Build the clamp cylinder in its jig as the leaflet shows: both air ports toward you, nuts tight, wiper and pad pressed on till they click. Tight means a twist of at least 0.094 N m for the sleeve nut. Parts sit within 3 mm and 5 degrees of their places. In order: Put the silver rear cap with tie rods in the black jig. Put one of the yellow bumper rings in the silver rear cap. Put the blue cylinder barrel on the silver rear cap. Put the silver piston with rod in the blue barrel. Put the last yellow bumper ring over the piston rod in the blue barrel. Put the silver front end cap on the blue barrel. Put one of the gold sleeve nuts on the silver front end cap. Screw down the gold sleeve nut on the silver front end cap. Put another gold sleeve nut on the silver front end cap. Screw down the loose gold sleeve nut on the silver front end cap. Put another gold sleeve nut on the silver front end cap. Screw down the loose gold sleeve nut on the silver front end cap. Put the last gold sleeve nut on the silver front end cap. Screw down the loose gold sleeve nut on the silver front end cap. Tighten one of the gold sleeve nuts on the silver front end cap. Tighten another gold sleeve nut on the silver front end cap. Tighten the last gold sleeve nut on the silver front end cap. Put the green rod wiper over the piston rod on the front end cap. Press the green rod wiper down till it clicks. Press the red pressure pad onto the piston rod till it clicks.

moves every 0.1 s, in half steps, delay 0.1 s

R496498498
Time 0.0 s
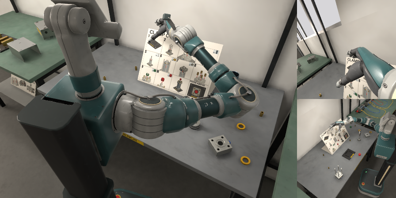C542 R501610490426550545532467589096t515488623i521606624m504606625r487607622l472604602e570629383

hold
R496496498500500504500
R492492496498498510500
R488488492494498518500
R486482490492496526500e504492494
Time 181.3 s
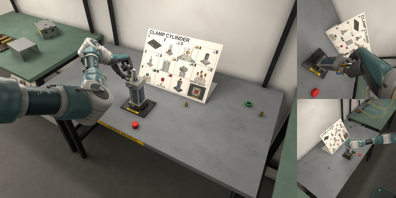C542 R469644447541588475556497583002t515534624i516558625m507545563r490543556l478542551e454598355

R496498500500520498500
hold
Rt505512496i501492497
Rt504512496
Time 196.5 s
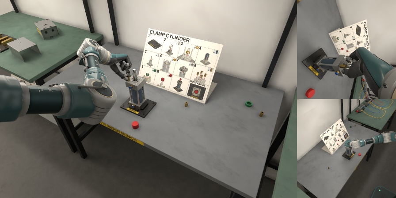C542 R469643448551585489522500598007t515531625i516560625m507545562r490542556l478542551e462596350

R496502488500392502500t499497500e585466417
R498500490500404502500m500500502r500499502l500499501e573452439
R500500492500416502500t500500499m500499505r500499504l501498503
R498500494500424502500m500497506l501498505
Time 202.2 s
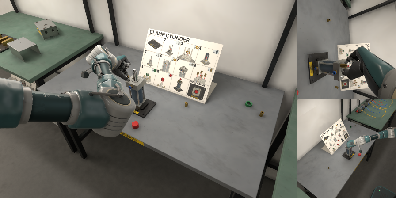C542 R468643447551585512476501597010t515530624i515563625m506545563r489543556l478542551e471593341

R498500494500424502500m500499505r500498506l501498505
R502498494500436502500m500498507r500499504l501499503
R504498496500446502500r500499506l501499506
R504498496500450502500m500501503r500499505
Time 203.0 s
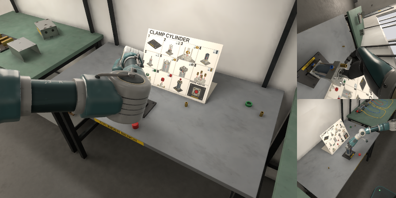C542 R469643447521585548408501540009t515530624i516564625m507544573r490540566l479539559e481580338

R498500498500458502500
hold
R496498498
hold
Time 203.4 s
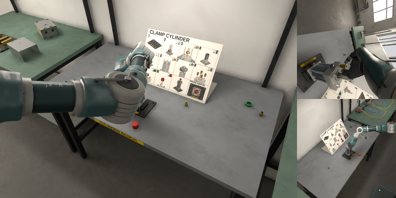C542 R468644447511585551402500522009t515530624i516564625m507544574r490540566l479539560e478582342

hold
hold
hold
R498500500
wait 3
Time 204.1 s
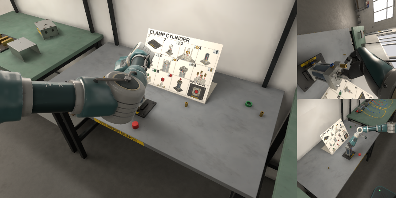C542 R468644447512585551403500522009t515530624i516564625m507544574r490540566l479539560e478582342

R496500498500502500500t500505500i500495500
R496498498500506500500
R496498500500512500500t499505500i500495500
R496498500500518500500t499500500i501495500
R494500500500534498500t500502499i500498499
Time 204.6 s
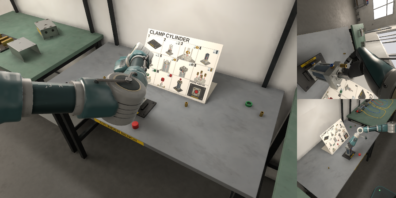C542 R469644447514585550404500528003t515534625i516559626m507544574r490540566l479539560e478582341

R494500500500548498500t501506498i501495498m500500499r500500499l500500499
R494500500500556498500t501511497i501491497m500500497r500500497l500500498
R492498500502554500500t502512496i502489496l501500497e510490490
R490498502502554500500t502511497m500500497r500500497e498508492
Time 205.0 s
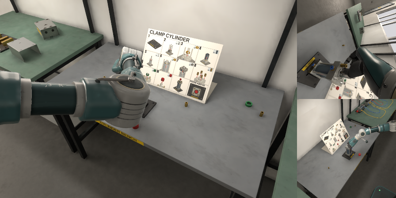C542 R468644447532585542420501560001t515535624i516559625m507544572r490540564l479539558e482579336

R490498502500554502500i502489496m500500497r500500497l501501497e486528496
R492498504500556500500m500500497
R492498504500564500500m500500497r500500497l500500498
R492498506502578500500m500500497l500500498
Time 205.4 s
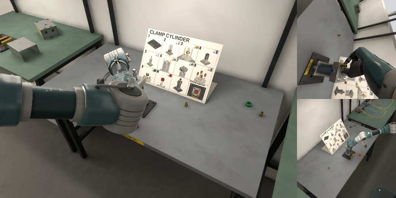C542 R468644447545585526449500586001t515535624i516558625m507544568r490540560l479539555e478587336

R494498508502590500500m500500497r500501497l500500498
R494496508500602498500e421548565
R496496508498610498500m500500497r500501498l500501498e413530589
R498498508498612498500e410504605
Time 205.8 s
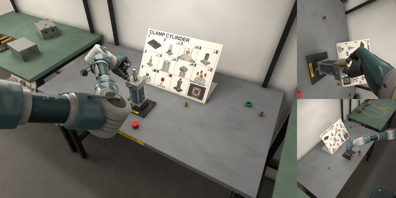C542 R469644447551586493514500599001t515534624i516558625m507544565r490541558l479540552e463597347

R500496508500610498500e406484610
R502496506500604498500m500501499r500501499l500501499
R502496504498586500500
R498496500498548500500
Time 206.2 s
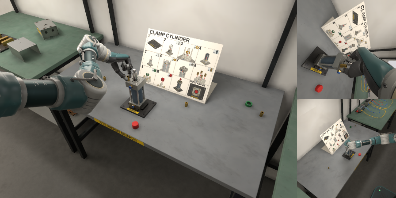C542 R469644448537586465570500572002t515534625i516557625m507545563r490542556l478541551e449594362

hold
Rt503513496i501491497r499501499
hold
Rt502511497i501493498r500501500
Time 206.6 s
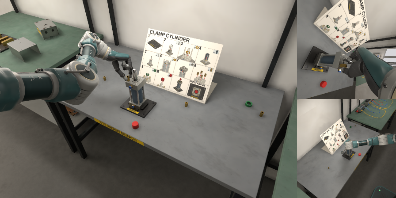C542 R469644448532586460578500562002t516534625i516557625m507545563r490543556l478541551e443591369

R496498498498490500500t501504499i501497499
R494498498500476500500t499499500i501500500r500499500
R494498496500452500500t500498500i500501500r500499500
R492500494500430500500t500498500i500501500
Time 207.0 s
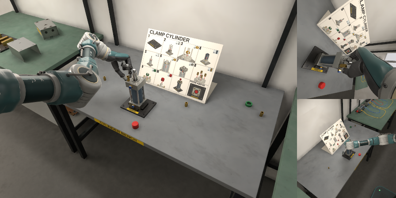C542 R468644448536586464571500570004t515533625i517559625m507545563r490542556l478541551e445592367

R494502490500410500500t500498500i499502500e587518411
R494502488500398500500t500497500i500503500e596502404
R496500486500392500500e596484406
R496500488500392500500i500501500m500500502r500499502l500499501
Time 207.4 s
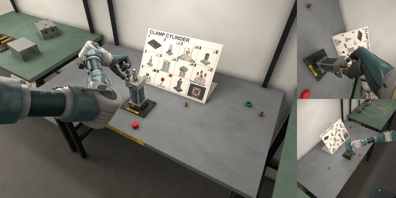C542 R468644447552585497506500600009t515529625i516562625m507545563r490542556l478541551e466595346

R498500490500402502500i499501500m500501504r500499506l500499503
R500500492500414502500t500501500i499501500m500500505r500500505l501498506
R500500494500422502500m499498507r500499503l501500504
R502500496500434502500i500501500r500500502l501500502
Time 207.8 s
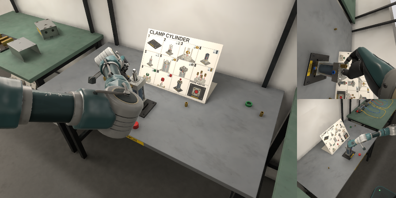C542 R468644447546585525452500588010t515529625i515563625m507545568r490541561l478539555e476589337

R504498496500444502500m500499504r500500503l500500502
R504498496500450502500m500500502
R504496496500450500500m500500502r500500502l500500502
R504496498500446500500r500500502l500500502
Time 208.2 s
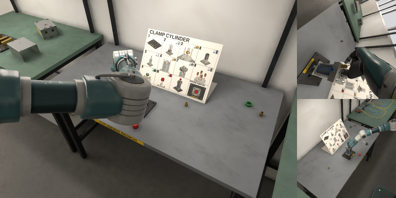C542 R468644447531585542419500559009t515530625i516564625m506543573r490541564l478540558e483577337

R502496498500440500500e474536520
R500498498500436502500r500499501
R496500498500454502500
R496498500500478500500
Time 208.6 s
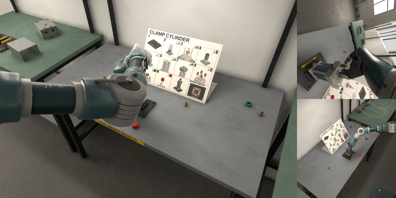C542 R468644447512585551403499525009t515530625i516564625m506543574r490540566l478539559e478582341

hold
hold
hold
hold
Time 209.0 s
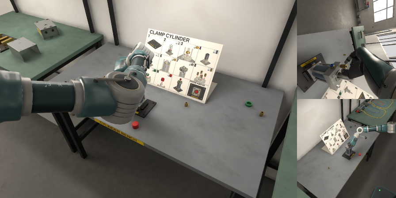C542 R468644447512585551403500522009t515530625i516564625m506543574r490540566l478540559e477582342

R498498500500502500500t500503500i500498500
R498498500500506500500t499506500i500495500
R498498498500512500500t499506500i500495500
R496500498500518500500t500506500i501495500
R494500500500534498500t500501499i500496500
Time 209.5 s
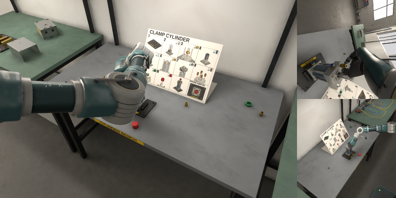C542 R469644447514585550404500528002t515534625i516560626m506543574r490540566l478540559e478582340

R492500502500548498500t501506498i501495498
R492498500500556500500t501510497i501491497m500500498r500501498l501500498
R492498500502554500500t502514496i502488496m500500497r500500497e512490488
R492498502502554500500m500500497r500500497l501501497e500508492
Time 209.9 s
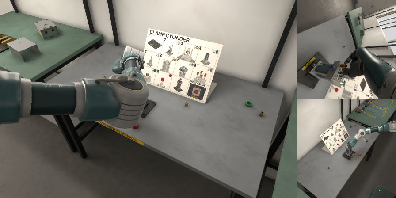C542 R469644447530585543418500557001t514535625i516559626m506543573r490540565l479540558e482580336

R490498502500554500500i502488496m500500497r500500497e488528496
R490498504500556500500m500500497r500500497l500500498
R492498506500564500500m500500497r500500497l500500498
R492496506502578500500
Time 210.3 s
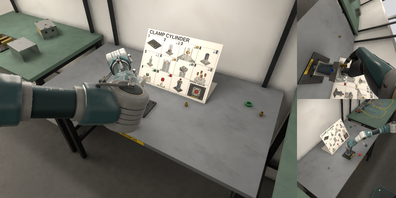C542 R468644447543585529444500583001t514535625i516558626m506543569r490540561l479540555e478587336

R494498508502590500500m500500497r500501497l500501498
R494498508500602498500
R496496510498608498500t503514496m500500497r500501498l500501498e411530587
R498498510498612498500e408502603
